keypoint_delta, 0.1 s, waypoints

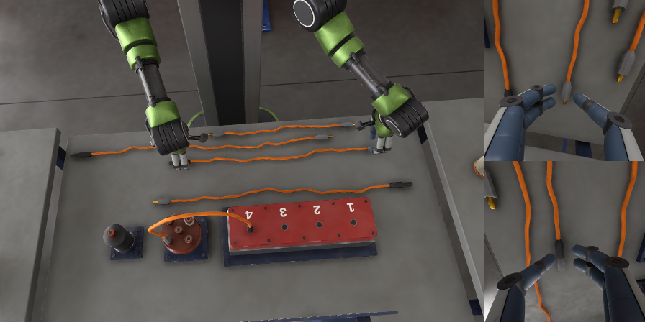R -205 989 454, -4 99 -9, 9 -9 -99, 25, tips 0 -22 145, 12 21 147, -12 21 147. L 379 983 498, 6 100 -8, -11 9 99, 25, tips 0 22 145, 12 -21 146, -12 -20 146. Base. Camera 1040, -2 91 41, 100 3 0

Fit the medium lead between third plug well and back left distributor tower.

R504504505491500509494502500t500500500i500500500m500499500 L507508503506499510503501501t500499500i500501500m500500500 B501499500
